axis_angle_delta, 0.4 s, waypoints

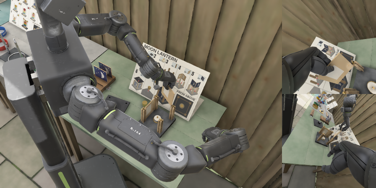R 504 -362 1054, 0 0 -100, -3 100 0, 18, tips 12 17 105, 13 61 105, 5 36 62, -8 33 55, -18 33 50. L 516 -3 1030, 9 7 -99, -99 12 -8, 0, tips 13 -33 104, 16 -45 106, 3 -44 106, -10 -42 102, -23 -40 91. Base. Camera 18 -743 2020, 27 59 -76, 91 -41 1

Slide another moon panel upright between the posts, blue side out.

right position: 0.0 0.0 0.0; gripper: 1.8; thumb: 0.0 0.0 0.0; index: 0.0 0.0 0.0; middle: 0.0 0.0 0.0; little: 0.0 0.0 0.0
left position: -0.9 -0.7 0.0; rotation: -0.01 -0.01 1.00 15.9; thumb: -0.1 -1.4 -0.6; index: 0.0 1.0 -0.4; middle: 0.1 0.4 -0.2; ring: 0.0 0.1 0.0; little: 0.0 -0.1 0.1
